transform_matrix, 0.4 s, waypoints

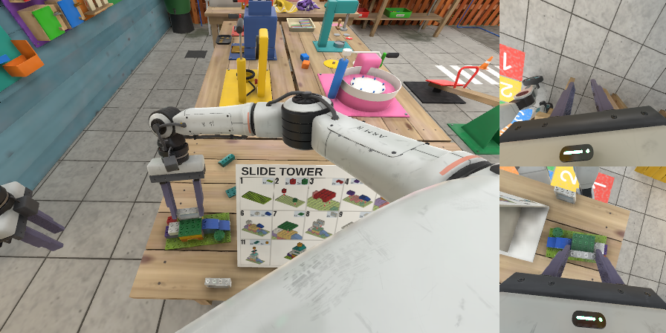R 457 -12 87, -35 15 -92, 37 93 1, 63. L 560 320 78, 0 0 -100, 100 -3 0, 41. Base. Head -29 50. Camera 138 -37 611, 56 -31 -77, -48 -88 0
right matrix: -0.858 0.373 -0.354 0.457 0.340 0.928 0.154 -0.012 0.386 0.012 -0.923 0.087; gripper: 0.063
left matrix: 0.026 1.000 0.003 0.560 1.000 -0.026 0.000 0.320 0.000 0.003 -1.000 0.078; gripper: 0.041
base: 0.000 0.000 0.000
head: -0.502 0.876

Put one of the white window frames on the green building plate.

right matrix: -0.857 0.373 -0.356 0.455 0.342 0.928 0.149 -0.011 0.386 0.006 -0.923 0.089; gripper: 0.053
left matrix: 0.026 1.000 0.002 0.560 1.000 -0.026 0.003 0.320 0.003 0.002 -1.000 0.078
